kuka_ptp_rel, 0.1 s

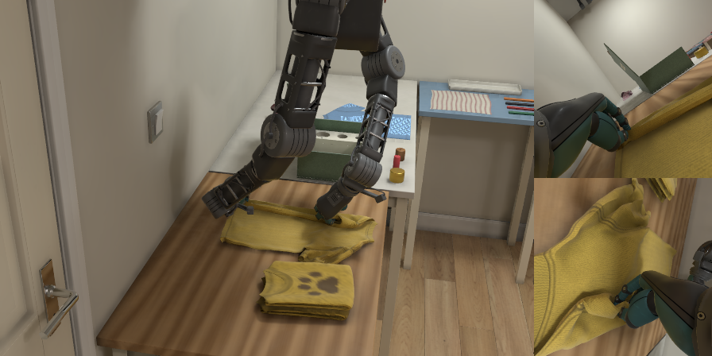R joints -30 -1 -67 68 -65 -78 37, -1 -14 32, 6 -75 -66, 74 48 -47, 0, tips 17 50 121, 30 54 124, 4 57 126, -13 52 122. L joints 7 10 -48 49 116 -53 -130, 268 -49 25, -3 -57 -82, 4 82 -57, 0, tips 16 -49 120, 24 -57 125, 3 -55 124, -12 -52 122. Torso joints 633. Base. Camera -72 1683 965, 14 -89 -44, -99 -16 2

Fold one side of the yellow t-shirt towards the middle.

R: PTP_REL {A1 -0.27, A2 0.77, A3 -0.07, A4 1.36, A5 0.35, A6 0.52, A7 -0.43}
